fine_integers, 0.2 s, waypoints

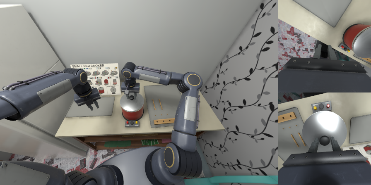R 469 -73 997, 0 0 -100, 29 96 0, 42. L 414 160 1040, -1 0 -100, 24 -97 0, 22. Base. Head -14 47. Camera 50 -20 1503, 66 -17 -74, -25 -97 0
46925,-7271,99739,4623,31053,4,4151,41395,15971,103999,31194,3726,-97,2211,0,0,0,-2506,8251

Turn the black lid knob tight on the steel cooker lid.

46885,-7224,99709,-2780,31293,14,4151,41379,15997,103995,31202,3729,-102,2211,2,12,0,-2510,8252
